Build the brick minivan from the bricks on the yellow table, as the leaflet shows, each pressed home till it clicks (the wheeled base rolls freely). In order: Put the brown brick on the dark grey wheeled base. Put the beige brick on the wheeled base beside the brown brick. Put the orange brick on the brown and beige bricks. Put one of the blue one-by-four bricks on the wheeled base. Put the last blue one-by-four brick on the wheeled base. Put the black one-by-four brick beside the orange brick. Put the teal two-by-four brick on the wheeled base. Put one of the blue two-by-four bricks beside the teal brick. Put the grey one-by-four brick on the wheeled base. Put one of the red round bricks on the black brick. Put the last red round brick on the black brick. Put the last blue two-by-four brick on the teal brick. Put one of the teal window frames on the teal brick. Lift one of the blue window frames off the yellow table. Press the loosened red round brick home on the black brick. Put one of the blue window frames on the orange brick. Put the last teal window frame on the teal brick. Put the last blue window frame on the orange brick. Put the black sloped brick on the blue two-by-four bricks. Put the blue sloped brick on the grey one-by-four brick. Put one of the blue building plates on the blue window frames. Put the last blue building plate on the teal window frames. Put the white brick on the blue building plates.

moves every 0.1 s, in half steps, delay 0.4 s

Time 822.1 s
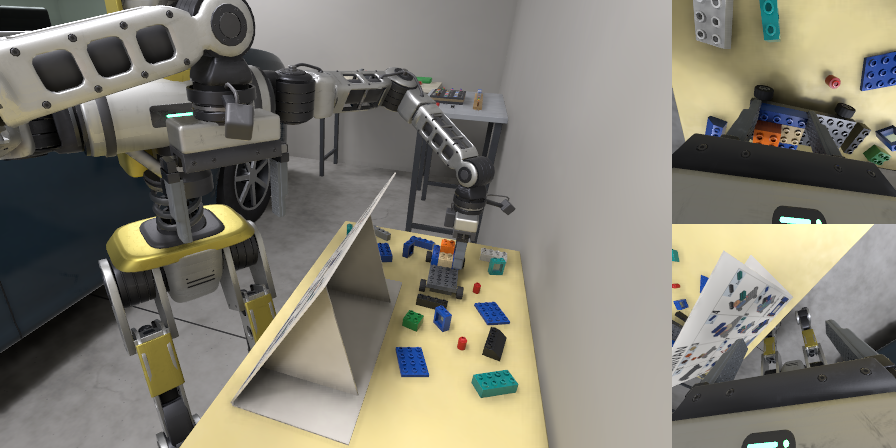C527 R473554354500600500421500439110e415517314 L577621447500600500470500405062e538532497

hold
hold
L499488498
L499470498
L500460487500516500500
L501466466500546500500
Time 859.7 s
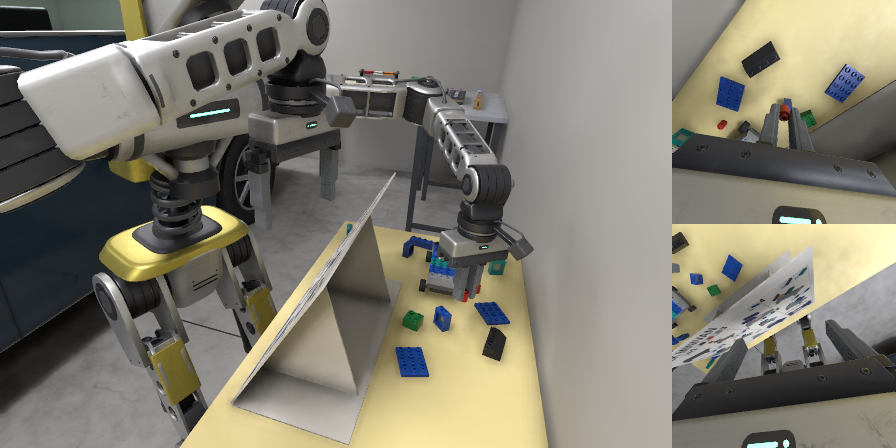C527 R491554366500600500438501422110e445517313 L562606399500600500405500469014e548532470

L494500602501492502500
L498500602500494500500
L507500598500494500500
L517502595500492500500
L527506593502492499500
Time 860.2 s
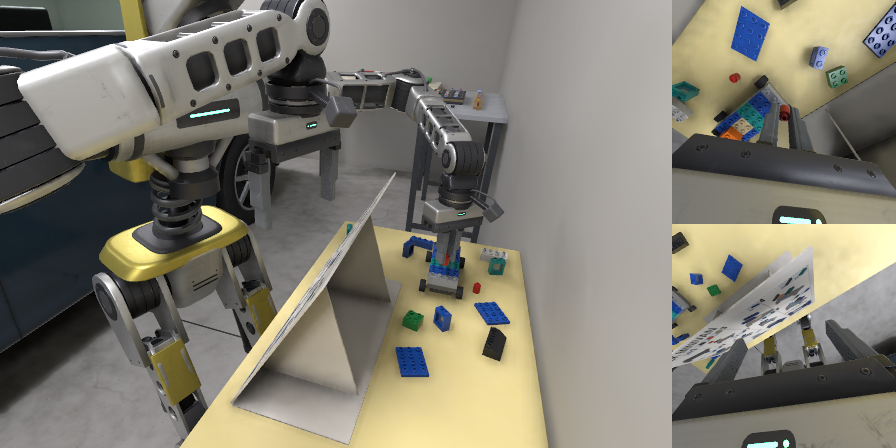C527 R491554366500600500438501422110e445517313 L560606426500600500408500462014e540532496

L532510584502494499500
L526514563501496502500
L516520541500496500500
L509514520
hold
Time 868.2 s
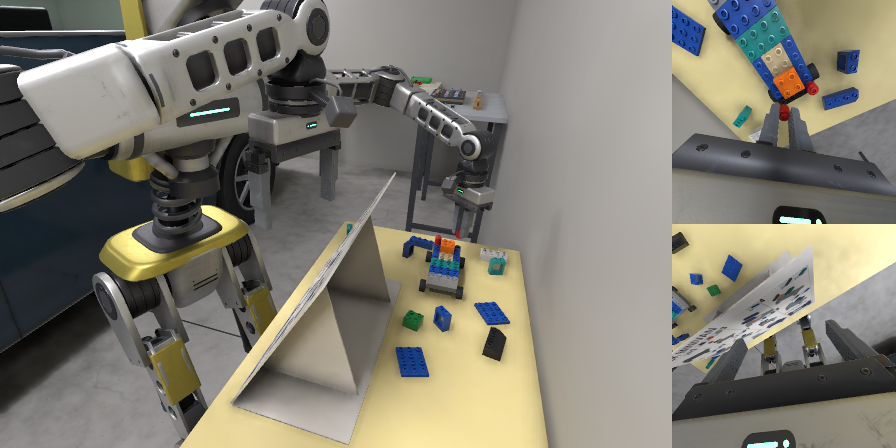C527 R491554366500600500438500422110e445517312 L579610457500600500454500589014e533533507

L500504500
L500508500
L500512500
hold
hold
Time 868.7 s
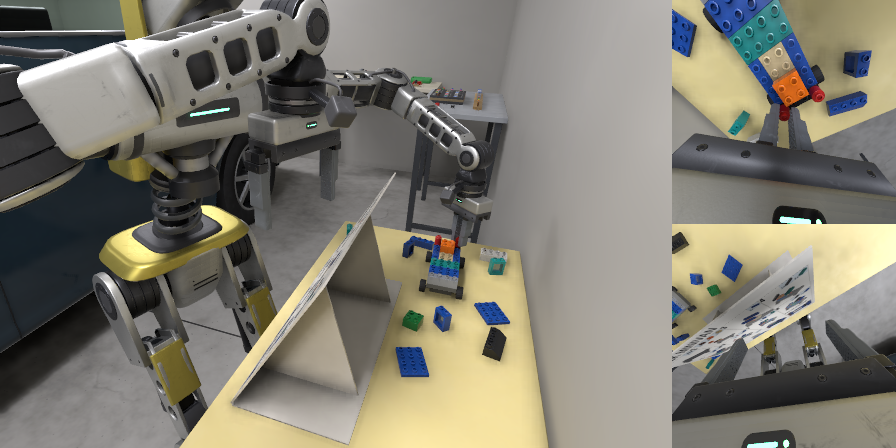C527 R491554366500600500438500422110e445517312 L579616457500600500454500589014e534533506

L501504502
L501500502
hold
hold
hold
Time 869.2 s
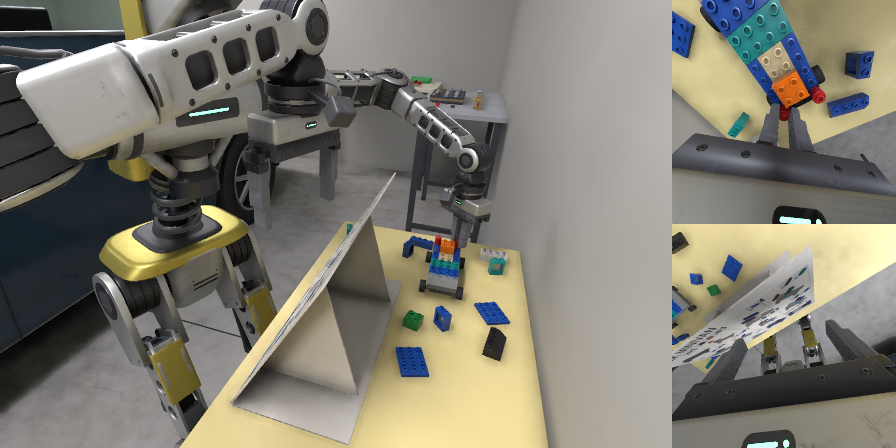C527 R491554366500600500438500422110e445517312 L579616457500600500454500589014e534534505

hold
L500500500500500500511
hold
hold
hold
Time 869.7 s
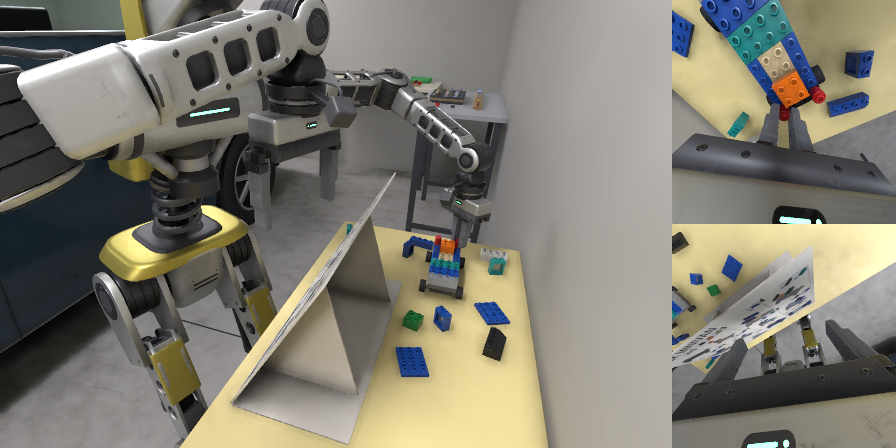C527 R491554366500600500438500422110e445517312 L579616457500600500454500589014e534534506

L500490500
L500472500
L487462491500494500500
L464466475500484500500
L442478469500476500500
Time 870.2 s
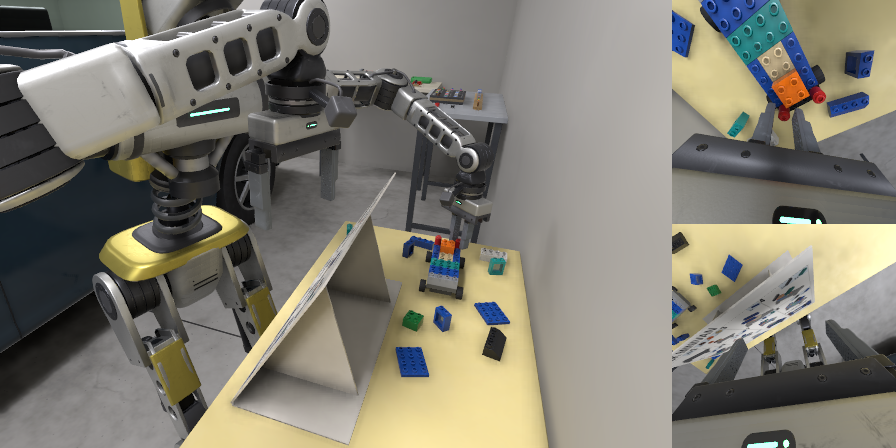C527 R491554366500600500438500422110e445517312 L579616457500600500454500589025e534533506

L425490470500474500500
L422504487500474500500
L426518512500474500500
L438524524498476501500
L456522520498482501500
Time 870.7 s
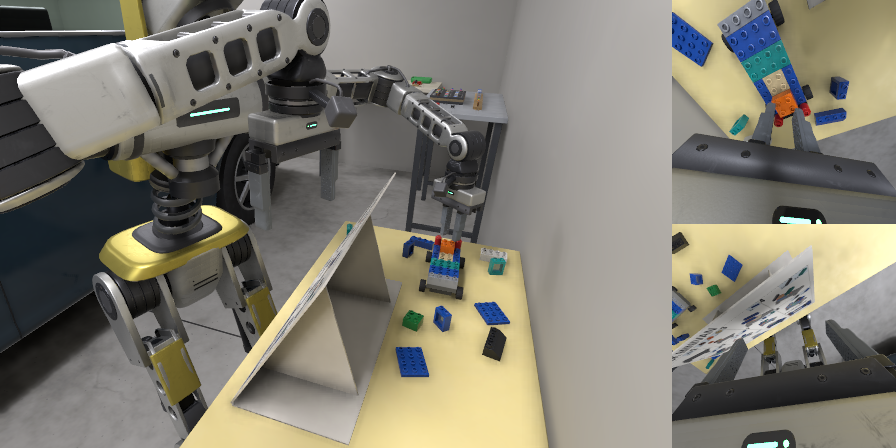C527 R491554366500600500438500422110e445517312 L567608451500600500440500580025e531532509

L475516512501490502500
L491508504
hold
hold
hold
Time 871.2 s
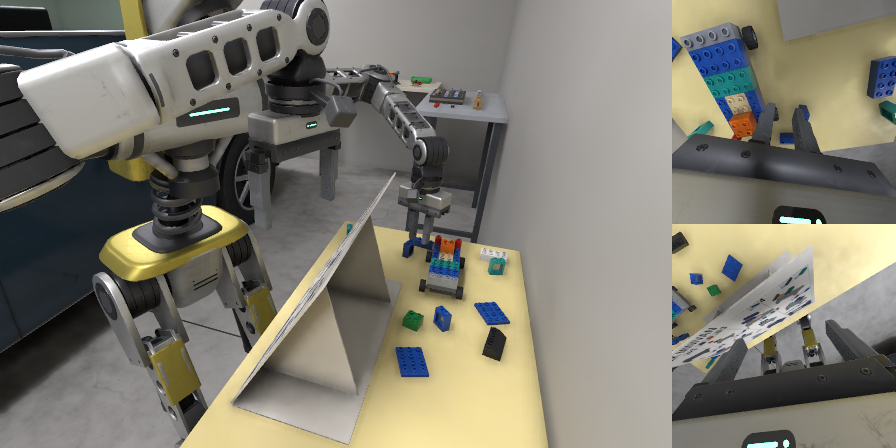C527 R491554366500600500438500422110e445517312 L553613454500600500427500568025e524532516

B496500505
B485500518
B474499532
B470499537
B478499527
hold
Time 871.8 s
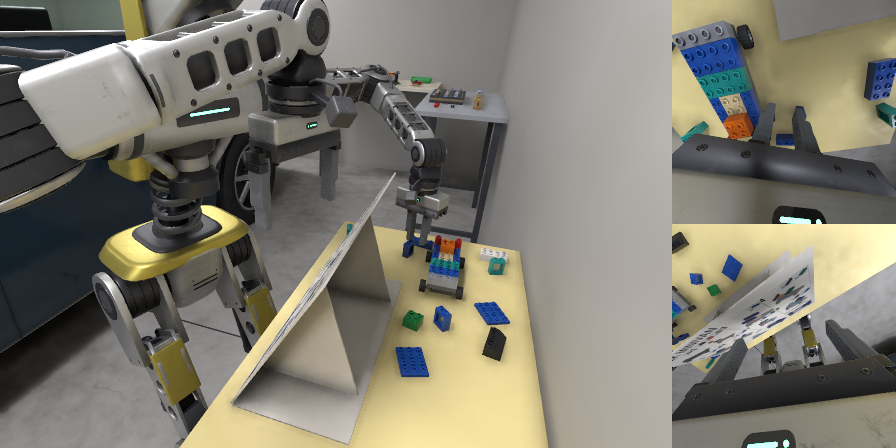C527 R491554368500600501440501420110e445517314 L550614459500600500425499566025e521533519

L502502495
hold
hold
hold
hold
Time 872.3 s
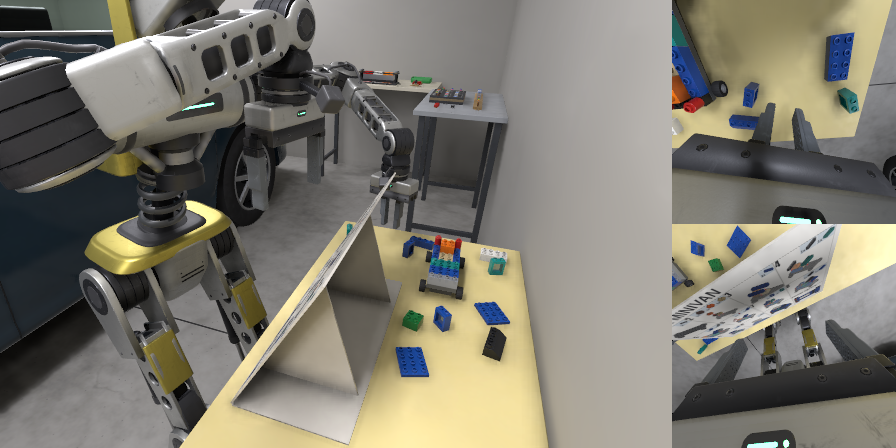C527 R487554379500600500446500416110e447517321 L539613474500600500420500560025e506532531

L480506496500492500500
L455512492500484500527
L437516490500476500500
L428520487500472500500
L423522486500470500500
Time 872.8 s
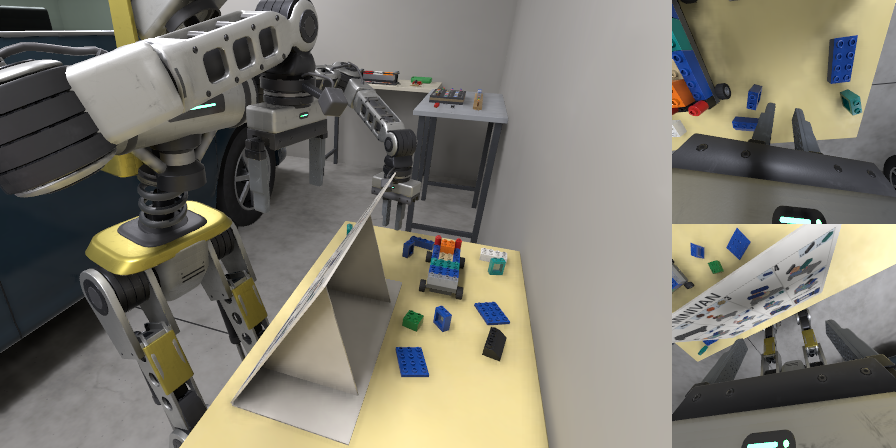C527 R487554378500600500446500416110e447517321 L539614473500600500420500560025e506533531

L427520489500472500500
L444516490498478501500
L462510494500484500500
L480506496
L493502498501498502500
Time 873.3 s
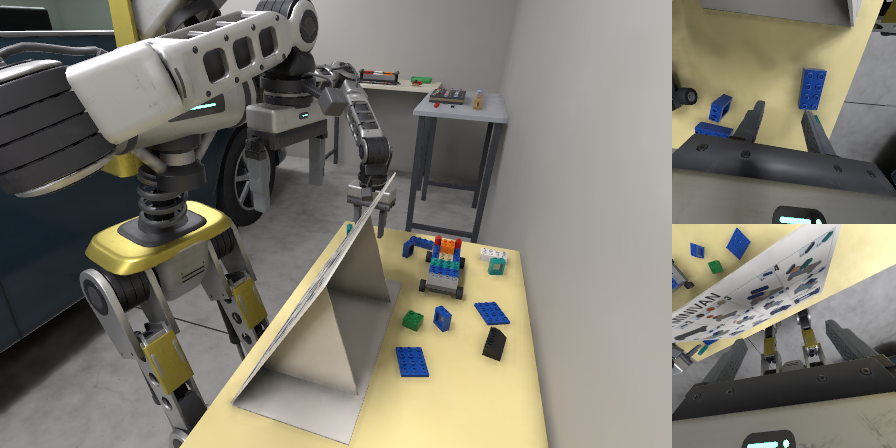C527 R487554378500600500446500416110e447517321 L521619470500600500408500539052e504533532

hold
hold
L501522502
L499542503
L498540501
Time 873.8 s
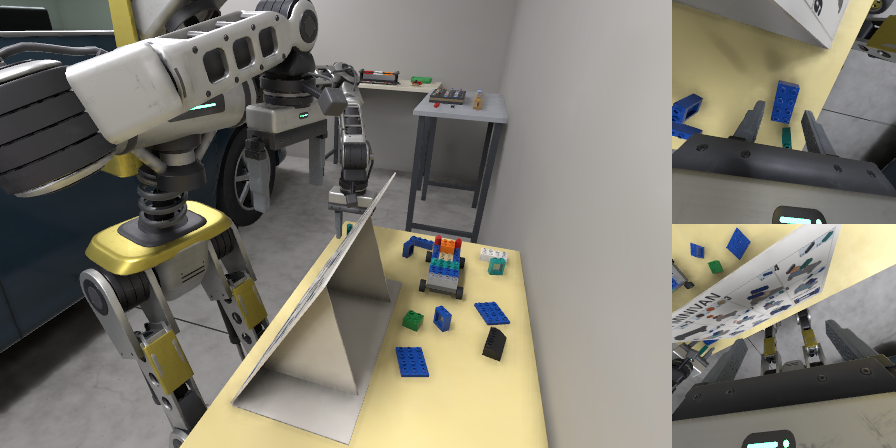C527 R487554378500600500446500416110e447517321 L514621468500600500404500529052e505533532

L500528500
L500514500
hold
hold
L500500500500500500466
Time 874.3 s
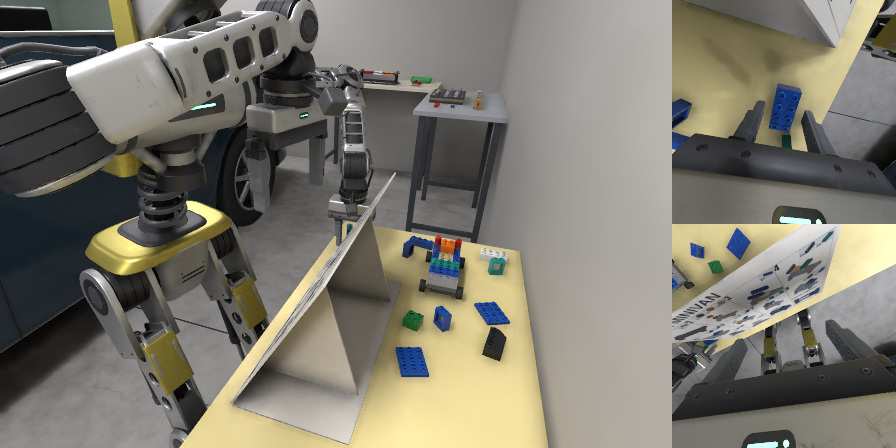C527 R487554378500600500446500416110e447517321 L514629469500600500404500529052e508535529

hold
hold
hold
hold
hold
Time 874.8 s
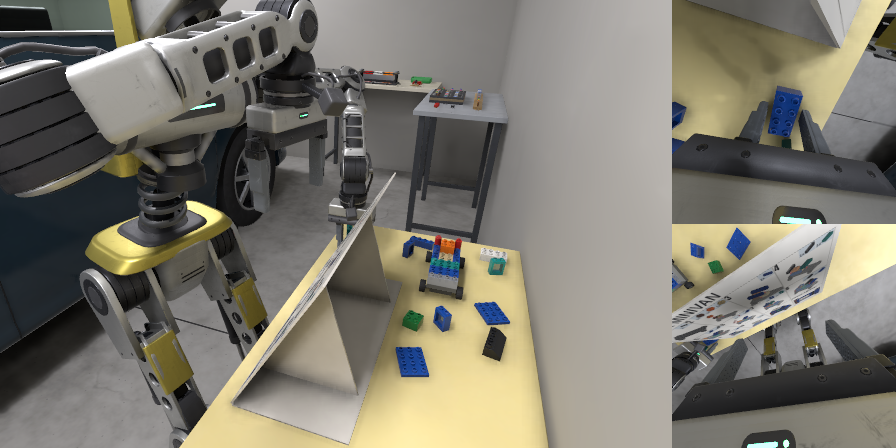C527 R487554378500600500446500416110e447517321 L514629469500600500404500529030e508536529

L502486499
L507474496500498500500
L537470479500486500500
L574470462500472500500
L593468451500464500500
L596466448499462498500e548496454
L599466449499460498500e548494448
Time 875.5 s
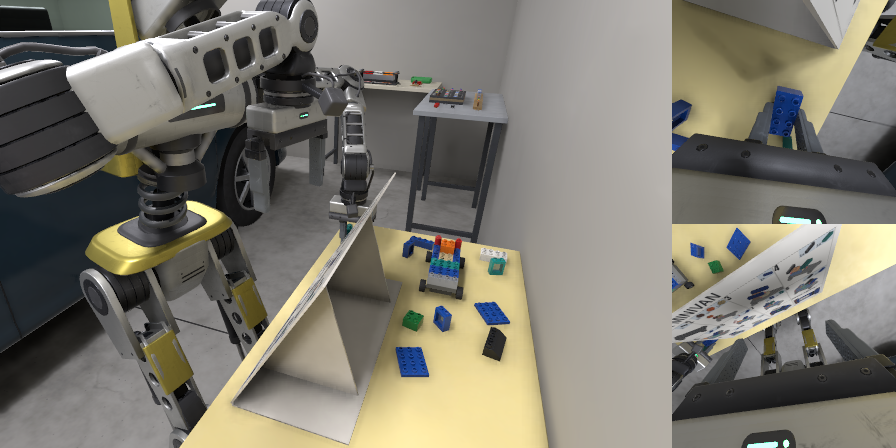C527 R487554378500600500446500416110e447517321 L517625467500600500403500525030e508535529

L601464450500458500500
L599466449500456500500
L597466450499456498500
L589470452499452498500
L578476456500444500500
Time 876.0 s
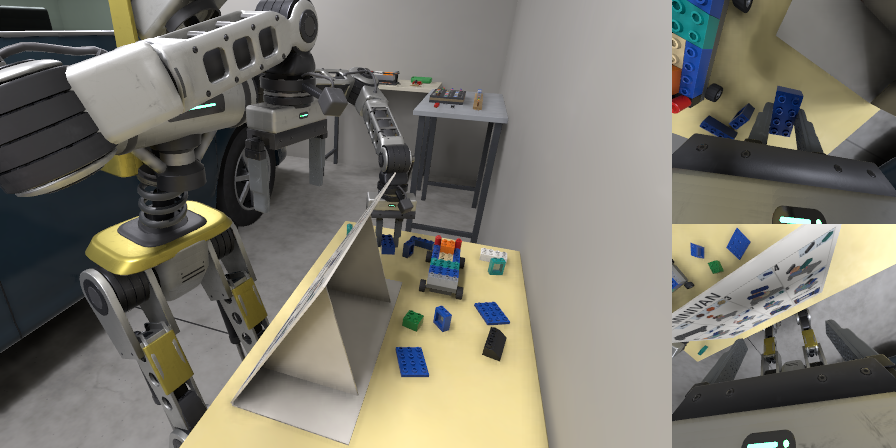C527 R487554378500600500446500416110e447517321 L541617455500600500400500492030e521535516

L561486462500434500500
L541496467501426497500e520498453
L512510468501424497500e511500469
L490518470499428498500e509506476
L482522479498442501500
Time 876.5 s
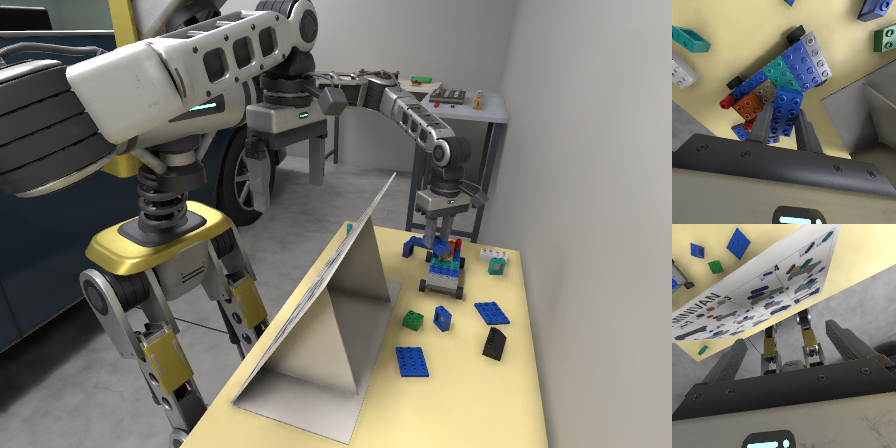C527 R487554378500600500446500416110e447517321 L565609442499600500416499446030e530535500

L485516488498458501500
L490508495500478500500
hold
L500500500
L500500500500500500500
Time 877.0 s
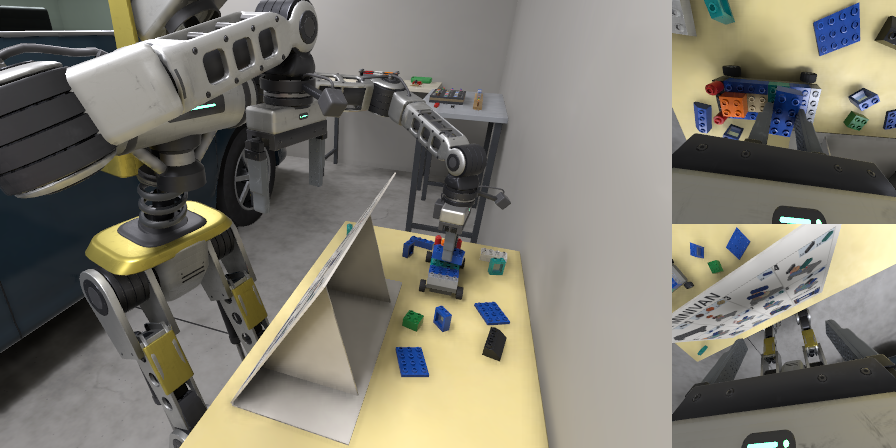C527 R487554378500600500446500416110e447517321 L566612434500600500464500407030e532536494

hold
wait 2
L502508499
L502516499
L500516500
L500508500
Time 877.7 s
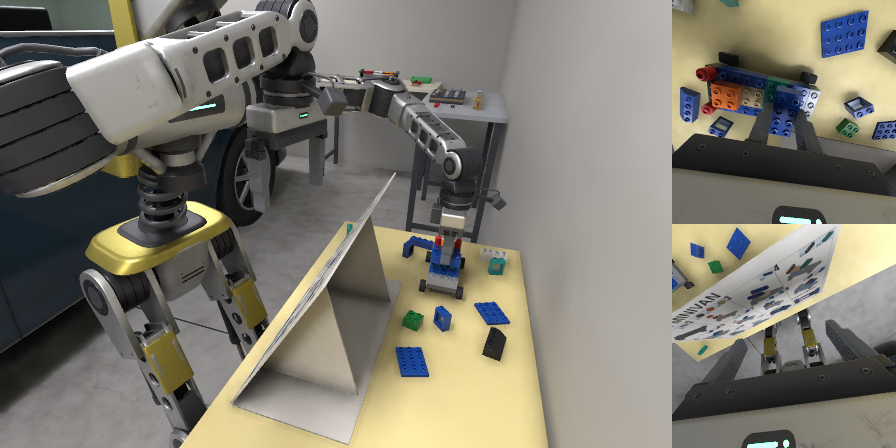C527 R487554378500600500446500416110e447517321 L565613434500600500470500405030e532537494

L500504500
L500506500
L500518500
L500530500
L501532504
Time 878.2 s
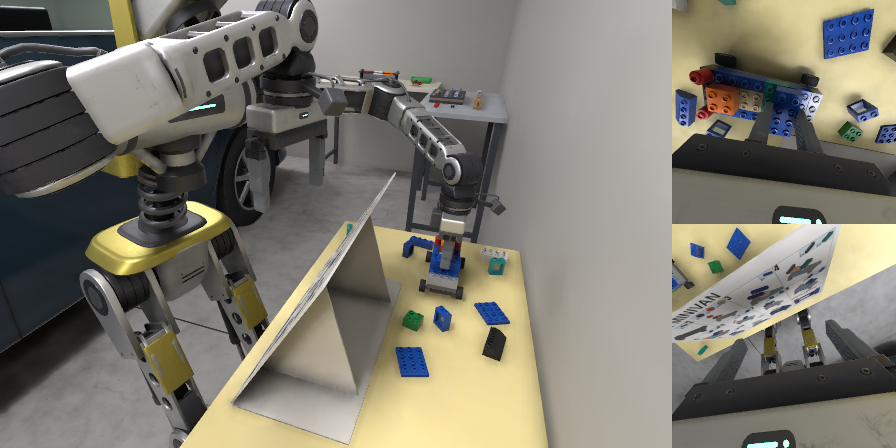C527 R487554378500600500446500416110e447517321 L565616434500600500470500405030e532538494

hold
L502516506
L502506506
L501502504
hold
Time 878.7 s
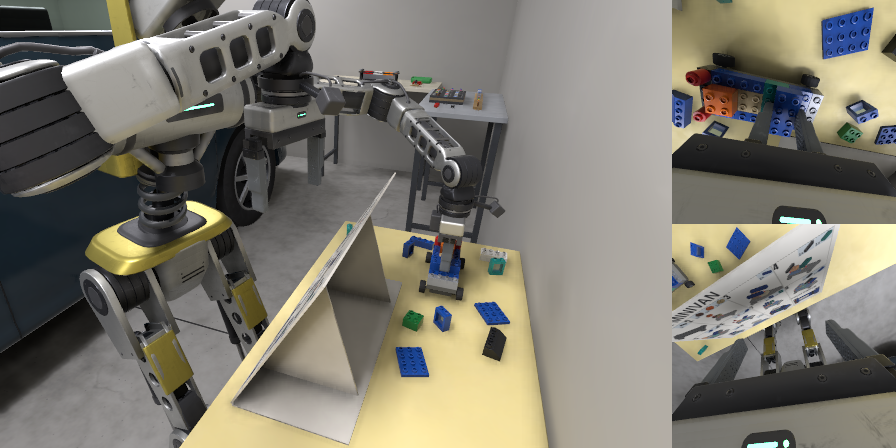C527 R486554378501600500446501416110e447517321 L565617433500600499470500405030e532539493

L501502502
hold
L501502502502500499511
hold
hold
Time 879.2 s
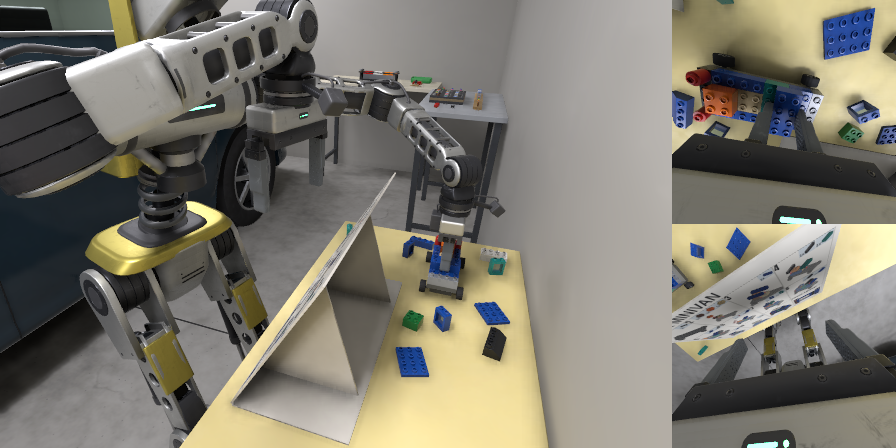C527 R487554378500600500446500416110e447517321 L565617434500600499469500405030e532539494

hold
L500496500
L500480500
L502462506
L511460532498496501500
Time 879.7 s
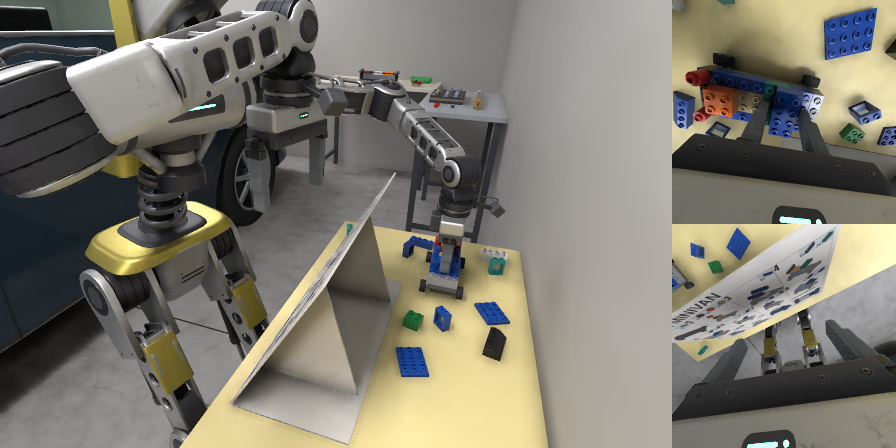C527 R487554378500600500446500416110e447517321 L565617434500600500469500405041e532539493

L520472565499492503511
L525486586500492500500e477486556
L528494594500492500500e475488555
L529498596500490500500e473494551
L525500597502490499500e475498544
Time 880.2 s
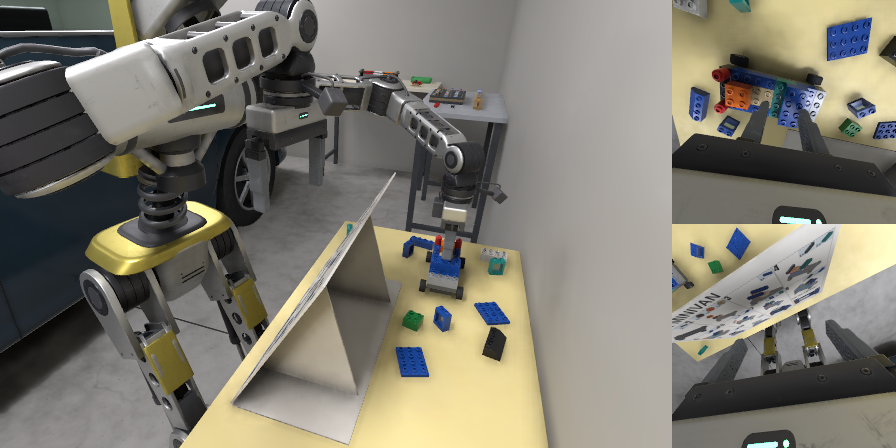C527 R487554378500600500446500416110e447517321 L568609441500600500472500404052e530536500

L505500594502490499500e467498551
L477502586500492500500e457494561
L444502566500492500500
L418500545500490500500
L405500530500490500500
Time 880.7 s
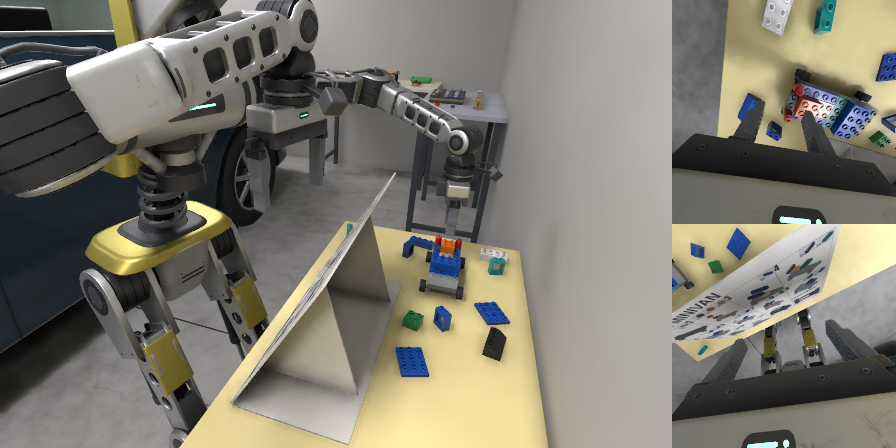C527 R487554378500600500446500416110e447517321 L572608470500600500482500402052e522534514

L402502523501490502500
L403506518501492502500
L402512517500492500500
L402516517500490500500
L403520518501490502500
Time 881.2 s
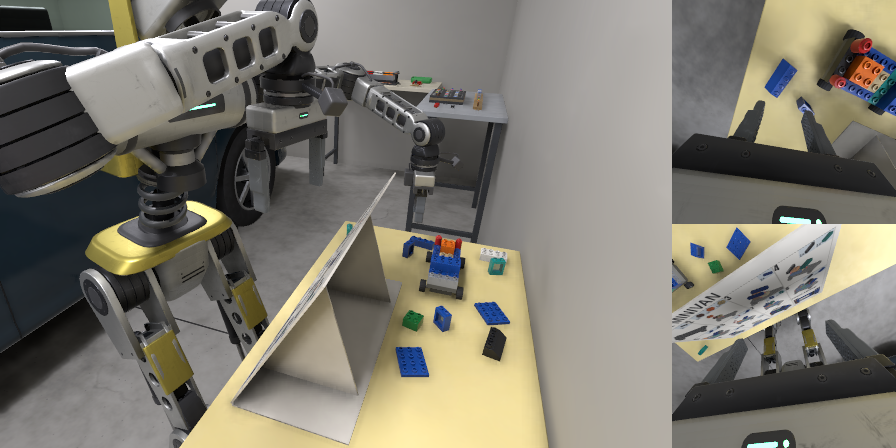C527 R487554378500600500446500416110e447517321 L552609480500600500490500401052e506532531

L407522517501492502500e446492527
L412522515501492502500e447496524
L432518513498494501500e458494514
L455512509498496501500
L474506505
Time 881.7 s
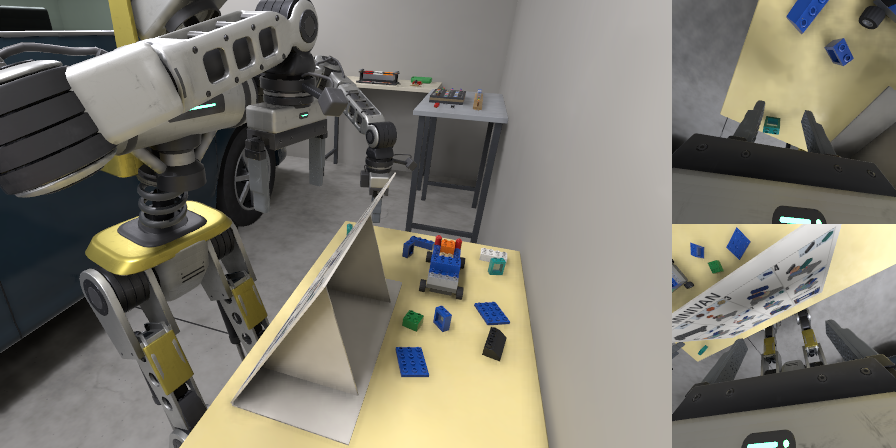C527 R487554378500600500446500416110e447517321 L525613485500600500498500400052e490529540

hold
hold
hold
hold
L501522502
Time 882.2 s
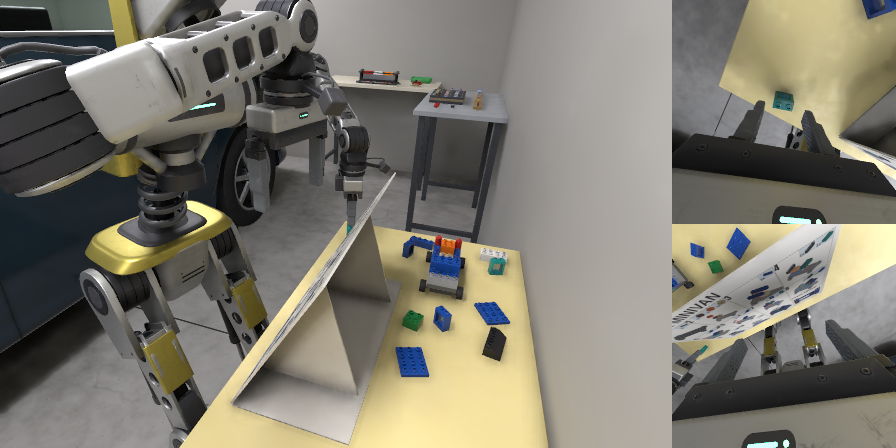C527 R487554378500600500446500416110e447517321 L514616486500600500502500400052e483528543

L501542502
L500542500
L500528500
L500514500
hold
hold
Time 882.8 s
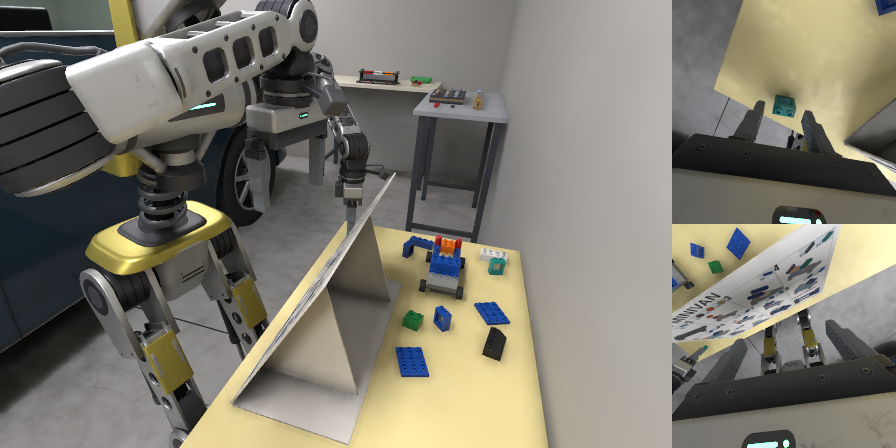C527 R487554378500600500446500416110e447517321 L514623487500600500501500400052e487529541

L500500500500500500466
hold
hold
hold
hold
hold
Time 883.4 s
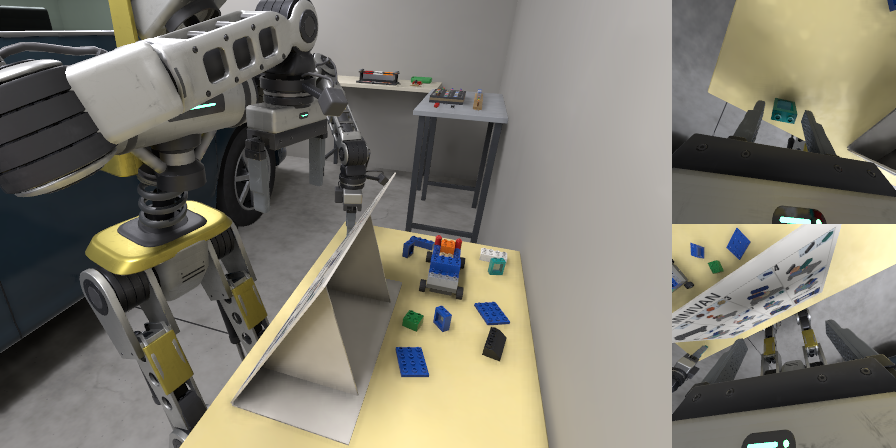C527 R487554378500600500446500416110e447517321 L514625487500600500501500400038e489529541

L500486500
L505474496
L528472478500504500500
L555472458500508500500
L570472446502510499500
L574470443500512500500
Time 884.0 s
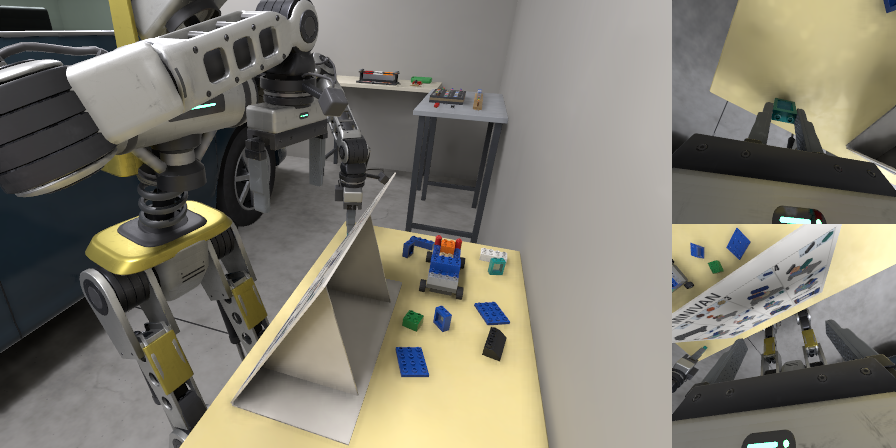C527 R487554378500600500446500416110e447517321 L514622486500600500501500400031e487528541

L573468441500512500500
L573468441500512500500
L575470442499510498500
L575468442499510498500
L574468443500512500500e557498445
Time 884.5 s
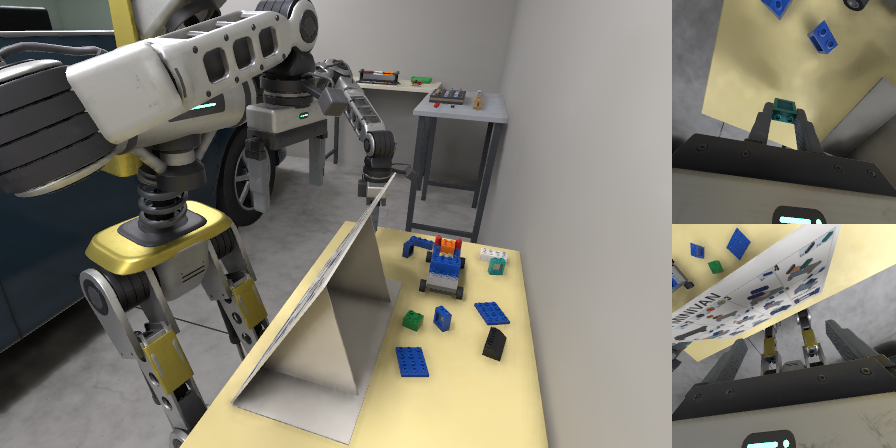C527 R487554378500600500446500416110e447517321 L532613472500600500492500400031e503532533

L574470443500512500500e555492439
L575474442499510498500
L575480441499510498500
L573494441500512500500
L568508445500512500500
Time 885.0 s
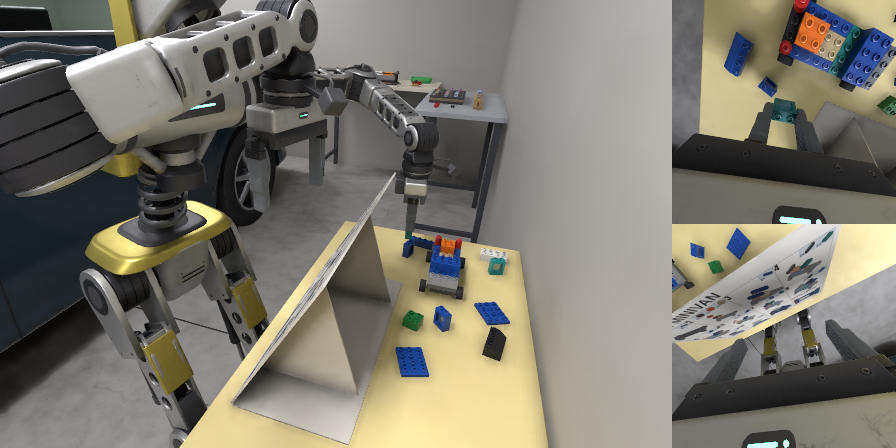C527 R487554378500600500446500416110e447517321 L553605457500600500481500402031e519532518

L553512458499510498500
L537512473499506498500
L518508485
hold
hold
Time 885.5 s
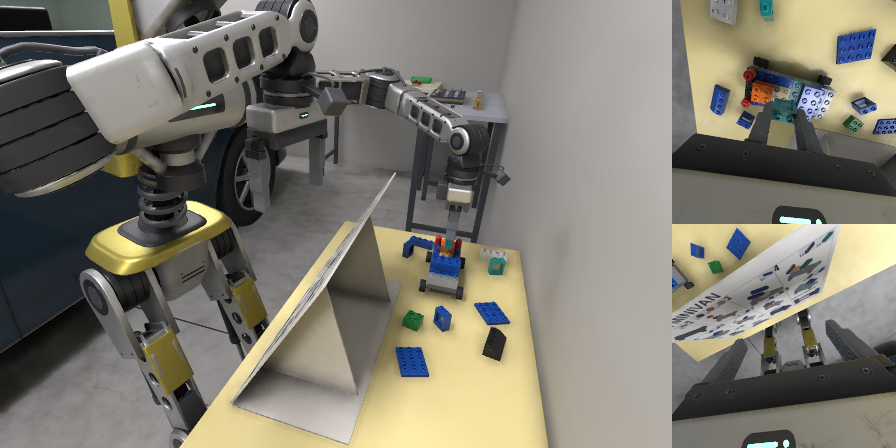C527 R487554378500600500446500416110e447517321 L571604442500600500471500404031e530534499

hold
hold
L501512502
L501522502
L500526500e501502496
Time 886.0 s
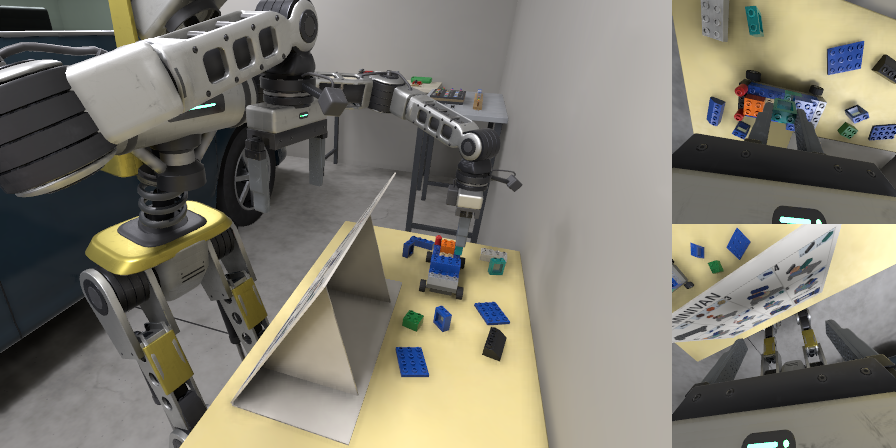C527 R487554378500600500446500416110e447517321 L574605440500600500470500405031e531534496

L499524498
L499516498
L500512500
L502514499
L500520500
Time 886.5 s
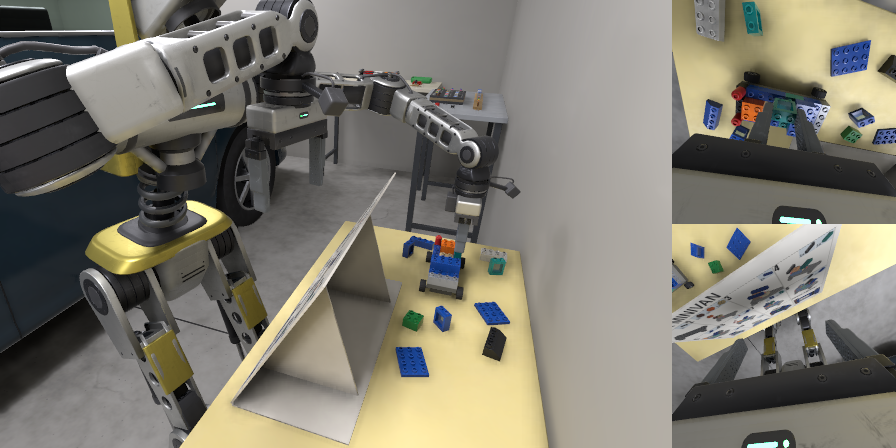C527 R487554378500600500446500416110e447517321 L574610440500600500470500405031e532535495

L500518500
L501514502
L501508504
L501502504
hold
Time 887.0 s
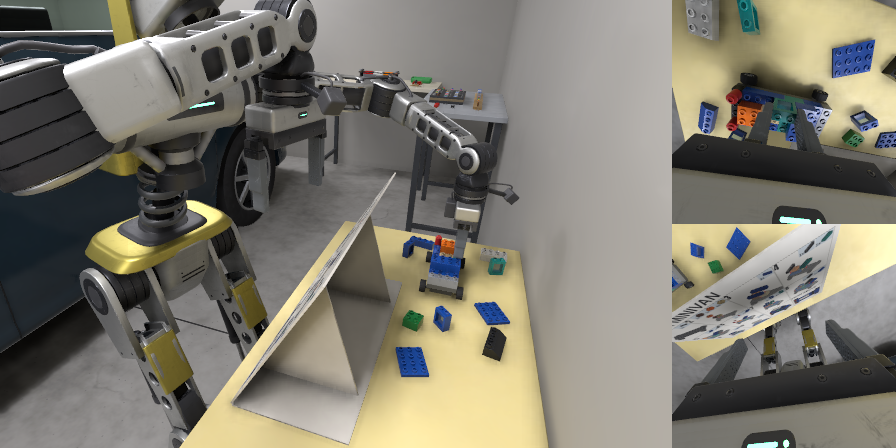C527 R487553378501600500446501416110e447517321 L574612439500600499470499405031e532536494

L500500500
hold
hold
hold
L500500500502500499510
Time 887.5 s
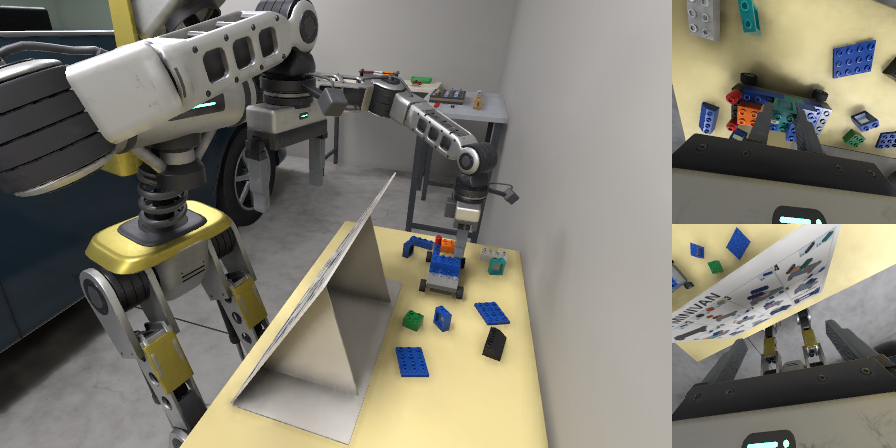C527 R487554378500600500446500416110e447517321 L574612440500600500470500405031e532536495

hold
hold
hold
L500490500
L500470500
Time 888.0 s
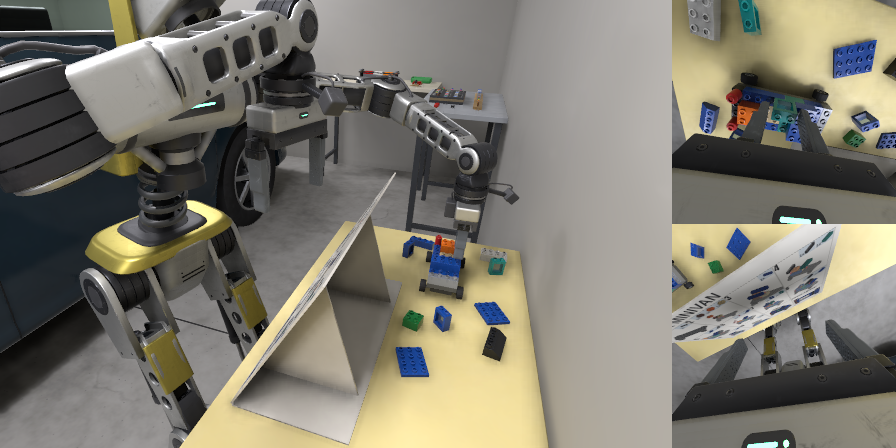C527 R487554378500600500446500416110e447517321 L574612440500600500470500405041e532536495

L488462515498506501500
L464466544500518500500
L447484567500526500511
L438508578500528500500
L438530578501528502500
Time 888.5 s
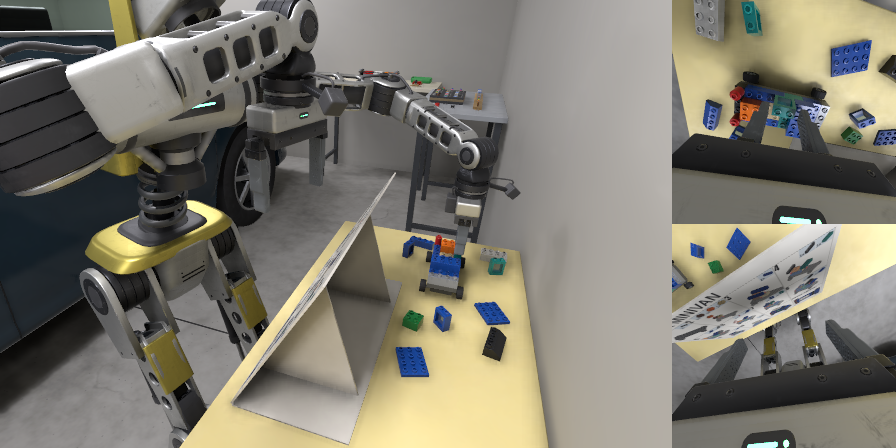C527 R487554378500600500446500416110e447517321 L573607441500600500468500405041e531534497

L440546573501528502500
L451548561500524500500
L464538544500518500500
L477524527501510502500
L491512510501504502500
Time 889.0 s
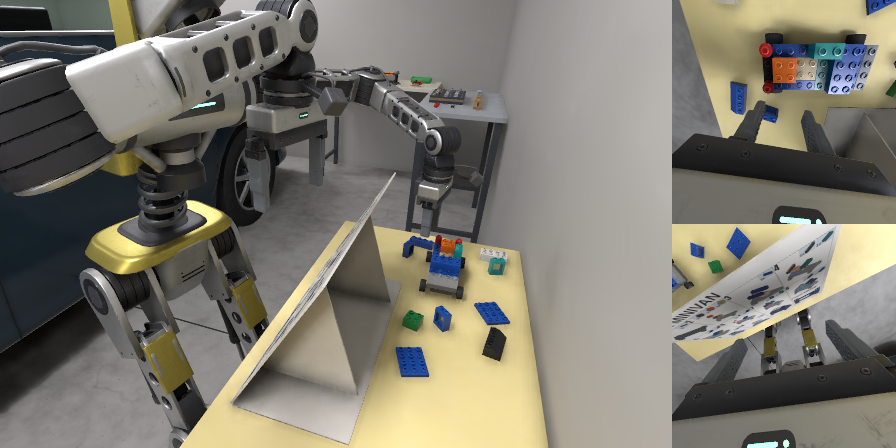C527 R487554378500600500446500416110e447517321 L557610461500600500445500417052e519534518

hold
hold
hold
L500520500
L500540500
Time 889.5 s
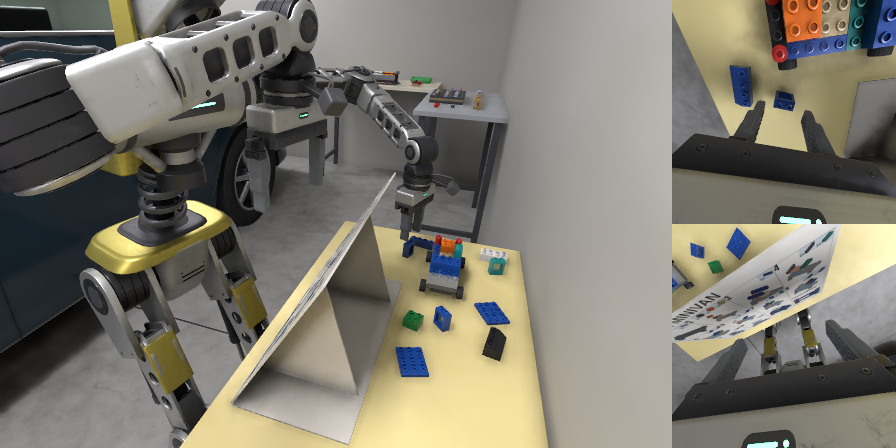C527 R487554378500600500446500416110e447517321 L551616467500600500438500422052e515534523

L500540500
L500528500499502498500
L501516502
L500504500500500500500
L500500500
L500498500500500500467
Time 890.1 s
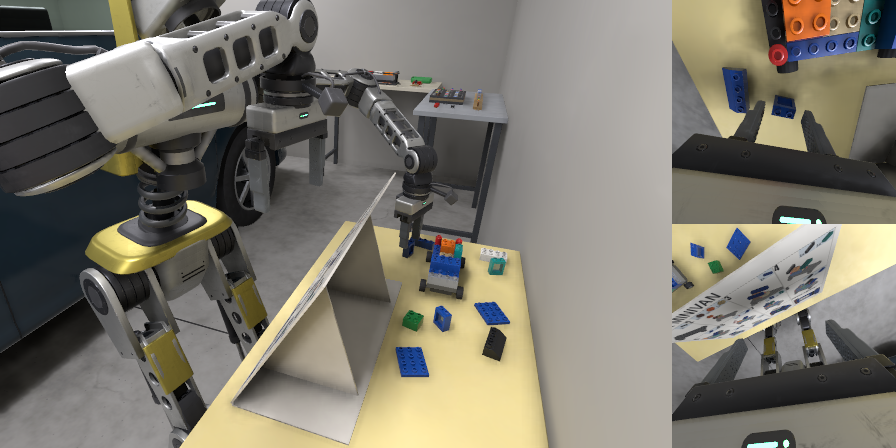C527 R487554378500600500446500416110e447517321 L551623467500600500437500422052e516536521

L500500500
hold
hold
hold
hold
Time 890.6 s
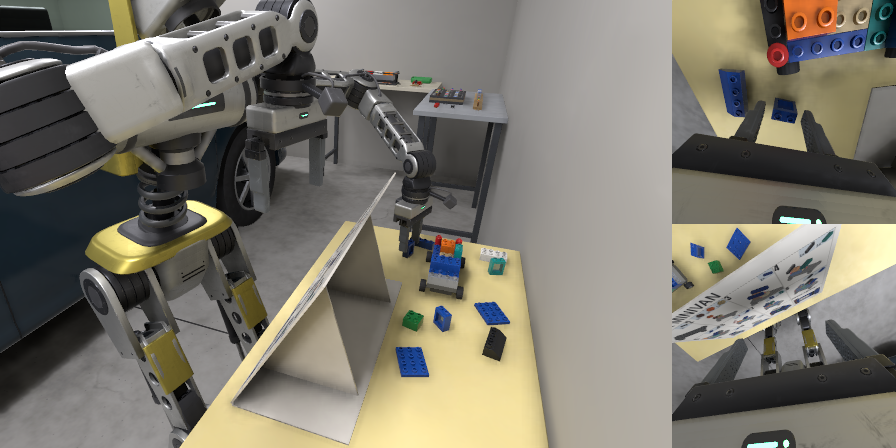C527 R487554378500600500446500416110e447517321 L551624467500600500437500422031e516536521

L500488500
L500470500500498500500
L500442500500488500500
L502420499500478500500
L511410490500474500500
L524418477501472502500
L545456459501472502500e538490462
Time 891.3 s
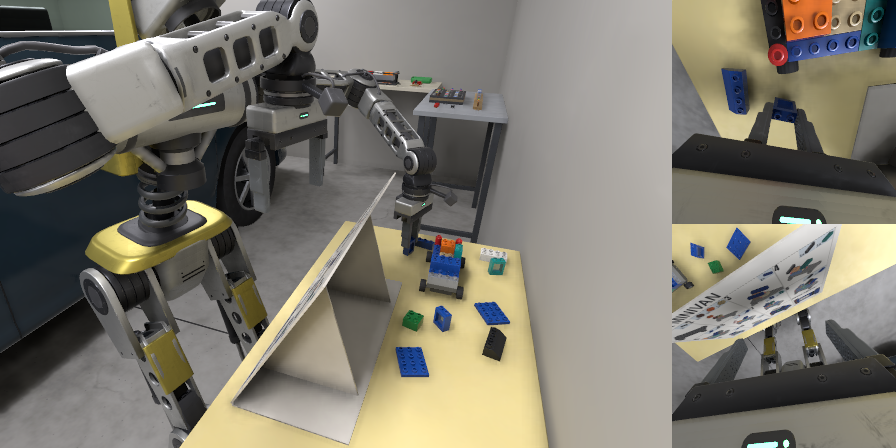C527 R487554378500600500446500416110e447517321 L551620467500600500438500421031e515535523

L560496448500472500500e550494443
L554514454499478498500
L538516468499486498500
L518510483500492500500
hold
